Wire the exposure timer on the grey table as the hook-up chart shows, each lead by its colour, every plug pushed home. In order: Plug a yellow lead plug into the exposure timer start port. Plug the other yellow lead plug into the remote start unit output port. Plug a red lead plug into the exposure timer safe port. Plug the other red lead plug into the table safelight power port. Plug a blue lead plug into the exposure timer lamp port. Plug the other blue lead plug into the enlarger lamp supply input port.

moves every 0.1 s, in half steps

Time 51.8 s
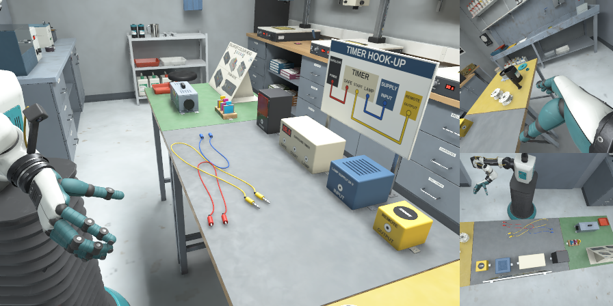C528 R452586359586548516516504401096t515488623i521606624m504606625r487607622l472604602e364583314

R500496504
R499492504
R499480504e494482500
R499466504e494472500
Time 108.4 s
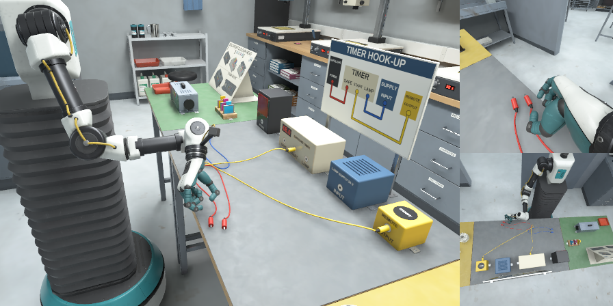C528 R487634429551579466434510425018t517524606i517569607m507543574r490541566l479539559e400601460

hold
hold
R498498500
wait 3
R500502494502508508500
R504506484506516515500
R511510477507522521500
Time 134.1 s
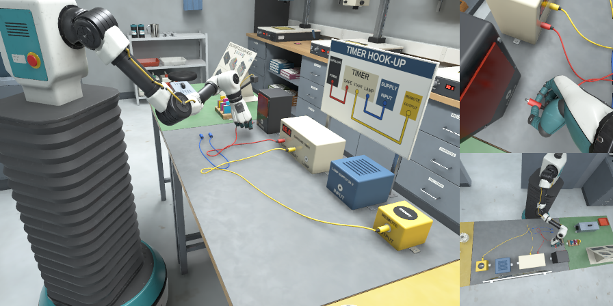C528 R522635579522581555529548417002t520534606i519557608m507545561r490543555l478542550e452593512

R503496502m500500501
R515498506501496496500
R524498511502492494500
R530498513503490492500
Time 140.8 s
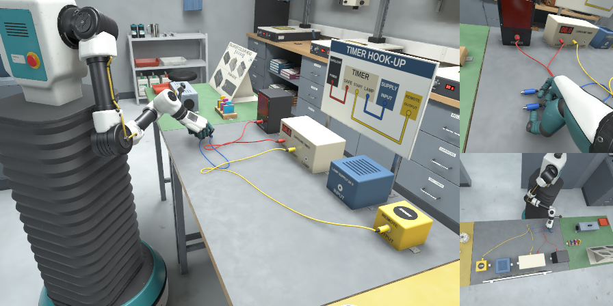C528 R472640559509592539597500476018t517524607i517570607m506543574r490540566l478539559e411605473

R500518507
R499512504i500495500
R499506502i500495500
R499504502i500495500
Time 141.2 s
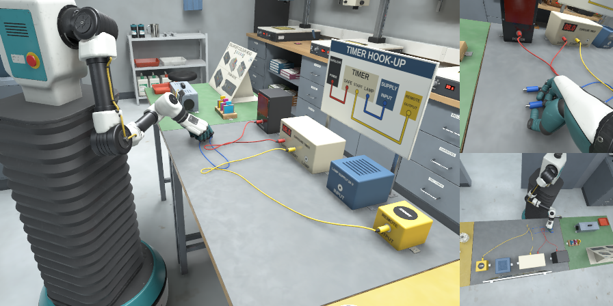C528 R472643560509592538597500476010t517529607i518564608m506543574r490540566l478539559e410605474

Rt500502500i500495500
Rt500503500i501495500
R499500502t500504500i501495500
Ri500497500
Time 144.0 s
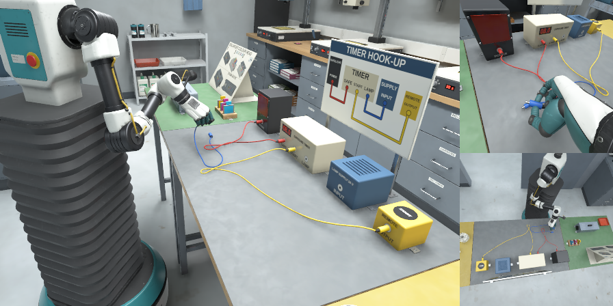C528 R475626561515589542585510449002t518534606i519557608m507545562r490543555l478542550e416607484

B488489481
B481483469
B475478460
B472476456
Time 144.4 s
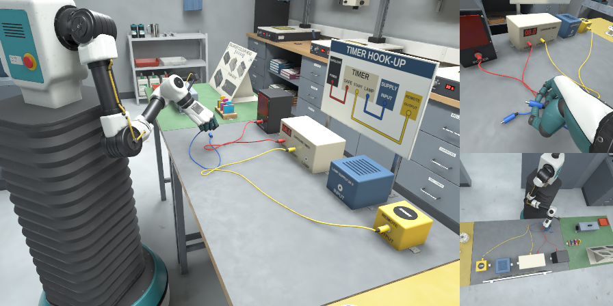C528 R482627543518590540581510442002t518534606i519557608m507545562r490543555l478542550e418607470

B472476457
R496496502 B476479462
B482484471
B490491483
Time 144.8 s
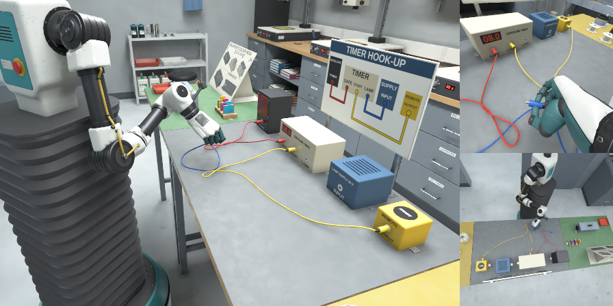C528 R489626515523589539574510434002t518534606i519557608m507545562r490543555l478542550e416607452

R497498510498500499500
hold
hold
hold
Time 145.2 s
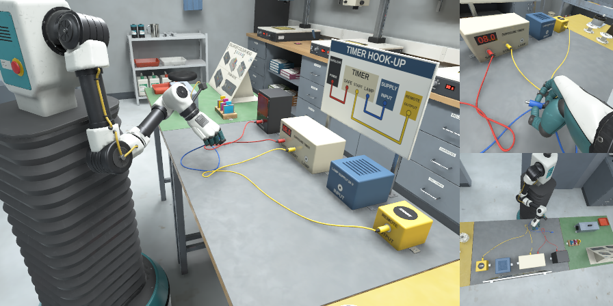C528 R489626515523590538573509433002t518534606i519557608m507545562r490543555l478542550e416608451

hold
hold
hold
hold
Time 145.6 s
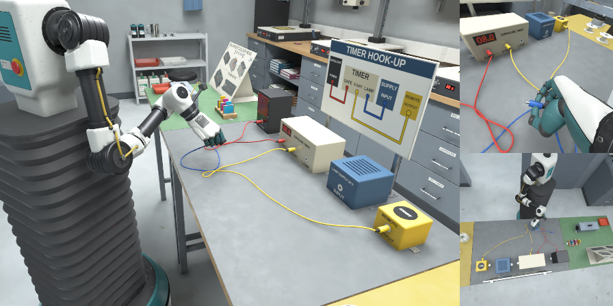C528 R489626514523590538573509433002t518534606i519557608m507545562r490543555l478542550e416607450

hold
hold
hold
R519496516495510496500
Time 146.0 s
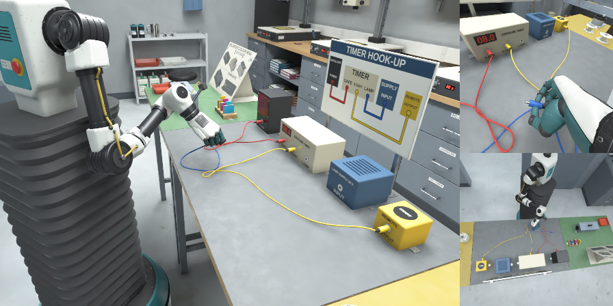C528 R489626514523590538573509433002t518534606i519557608m507545562r490543555l478542550e416607450

R542494528491522491500
R568492530490532489500
R583494517491536487500
R594496489495538487500
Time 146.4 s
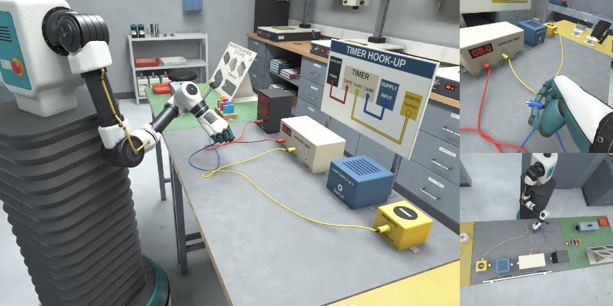C528 R501626518535589527560501420002t518534606i519557608m507545562r490543555l478542550e423609465

R598500464501536489500
R599502440508530497500
R599506429514526502500t501512493i502489494
R597510424523520508500t501514492i502487493
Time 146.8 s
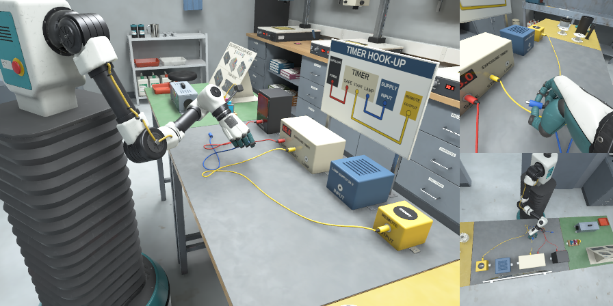C528 R522627508543587522541503409002t518534606i520557608m507545562r490543555l478542550e441601459

R595512425527514513500t502516490i502485491
R591514432532508517500t502518488i501484489
R586518443534504522500t503520487i503482488
R579520459535500525500t502521487
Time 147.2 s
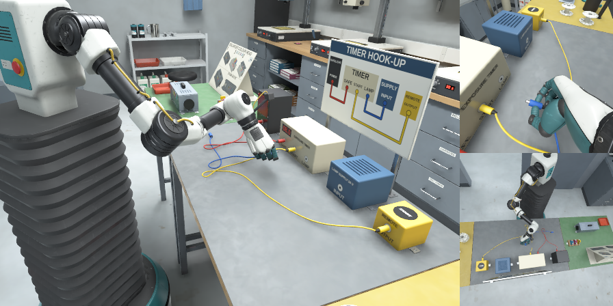C528 R540631495536586537533525409002t519534606i519556607m507545562r490543555l478542550e459582441

R569518475532498526500
R553516490526496521500
R537510497519496516500
R517504501
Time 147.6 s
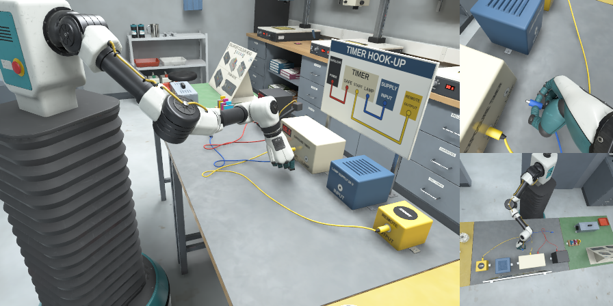C528 R552635492523581553529546416001t519534606i519556607m507545562r490543555l478542550e467573440

hold
R496498503500500500500t501517490i503485491
R496498500t501512493i503489494m500500499r499501499
Rt500509495i501492496
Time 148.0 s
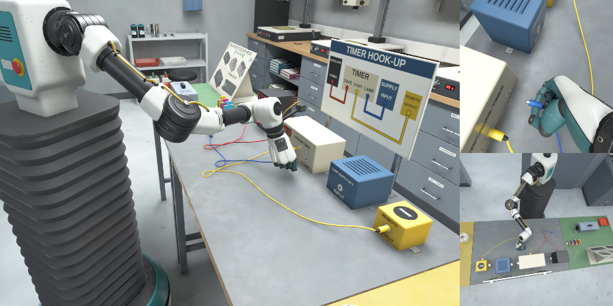C528 R552635492522581554529548417002t519534606i522557608m507545562r490543555l478542550e467573441

R505496503499500502500i498491495
R519496507497502505500t502509494
R530498512496502509500m500500501r500499501
R533500515494502513500
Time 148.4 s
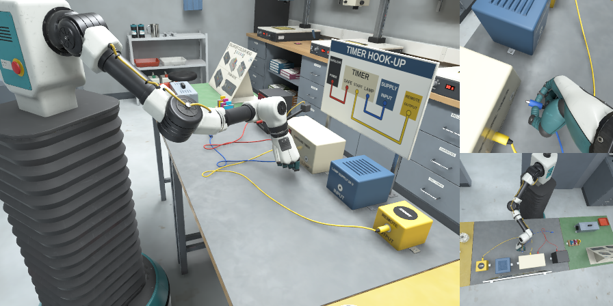C528 R556635493520582553527548416002t519534606i518557608m507545562r490544555l478542550e468576448

R531498514495502511500i502491496
R521496512497502507500t501511493i502489494
R510496507t501511494i502490494
Rt500509495i502491495
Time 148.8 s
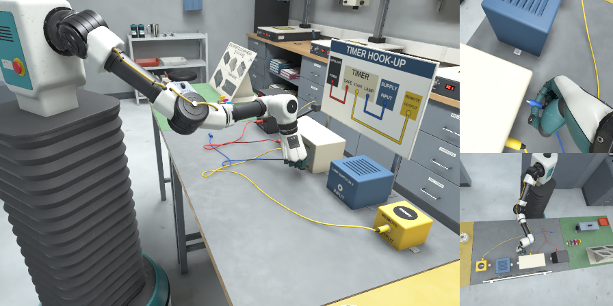C528 R561635495515585551523547415002t519534606i518557608m507545562r490543556l478542550e471578462

hold
R496496498
hold
hold
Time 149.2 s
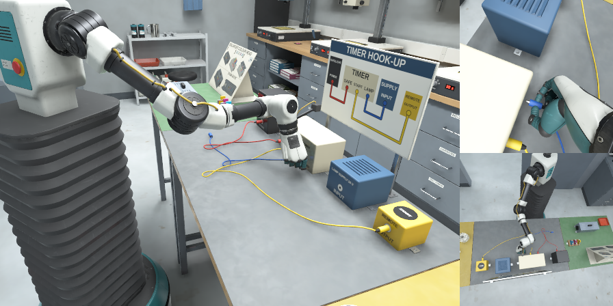C528 R561636495515585551523547415002t519534606i519557608m507545562r490543556l478542550e470578462

hold
R496494498
R495494496
hold
hold
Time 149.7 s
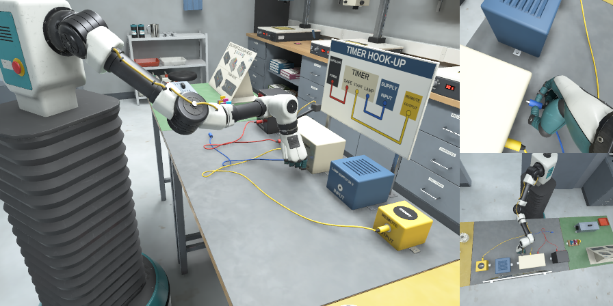C528 R561635495515585551523547415002t519534606i519557608m507545562r490543556l478542550e470578462

hold
R499494502502500496500
R505494504503502495500
R508494506
R510494507
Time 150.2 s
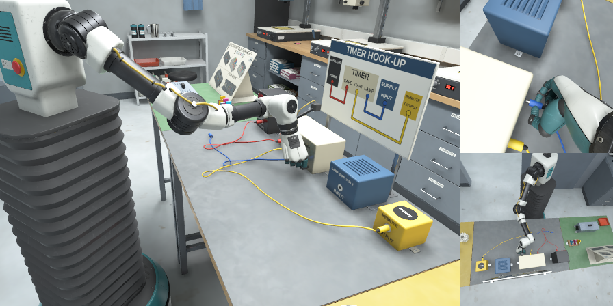C528 R562635495518584552524548415002t519534606i519557608m507545562r490543556l478542550e470578462

R508494506500502500500
R510492507t501510495i501490495
R511492510501504498500t502512493i502488493
R511492510501504498500t503514492i503486492
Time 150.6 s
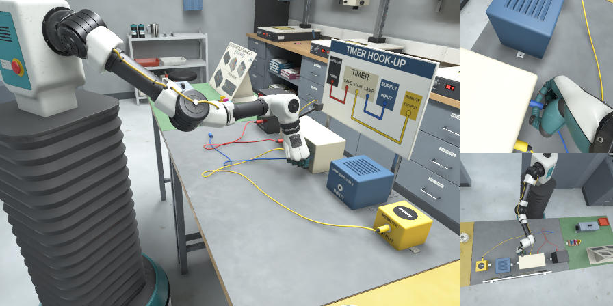C528 R564635496518584552522548415002t517534606i518557608m507545562r490543556l478542550e471577466

R513494510501504498500t503516491i503484490
R515494509500504500500t504518489i504482488
R516492512t505520488i505480487
R515492511499502497500
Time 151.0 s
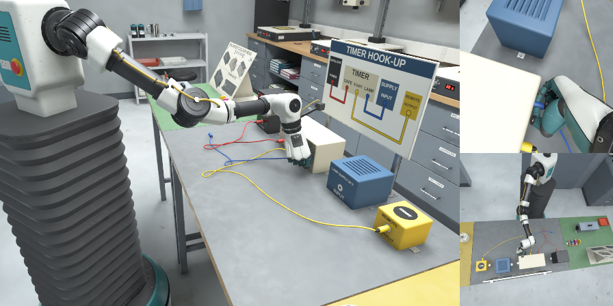C528 R565635497519584551519548414001t515535605i518557608m507545562r490543556l478542550e472576471

R509492509
Rt505519488i505480486
hold
hold
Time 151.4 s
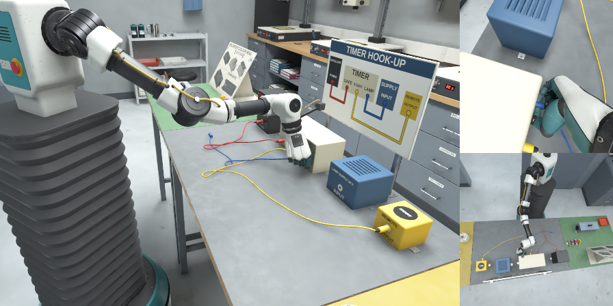C528 R566635497520584551519547414001t515535605i518557608m507545562r490543556l478542550e472576472

R503494504500496500500t503510495i502489494
R497496501500494500500t501500500i500499500
R494496499500492500500t500497500i500502500
R492498498500494500500t500495502i500504500
